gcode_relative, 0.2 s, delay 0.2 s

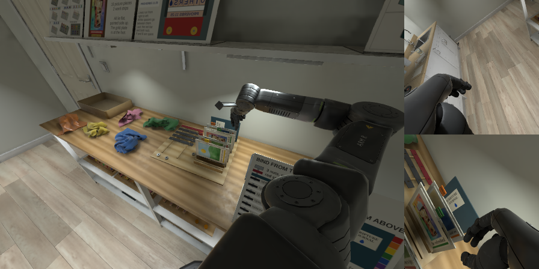R 343 -564 228, -9 -9 -99, 75 -66 0, 14, tips 15 32 125, 24 61 125, 6 61 125, -10 40 66, -22 39 59. L 276 380 344, 0 0 -100, -87 -50 0, 96, tips 15 12 123, 21 -106 124, 4 -106 125, -13 -107 122, -28 -104 102. Base. Head -43 39. Camera 52 -59 618, 57 -53 -62, -68 -73 0

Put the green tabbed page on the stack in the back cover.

T1 G91 G1 X24.2 Y4.4 Z0.3 A-1.0 B0.4 C-7.7 S14.2
T2 G91 G1 X0.3 Y0.0 Z-0.1
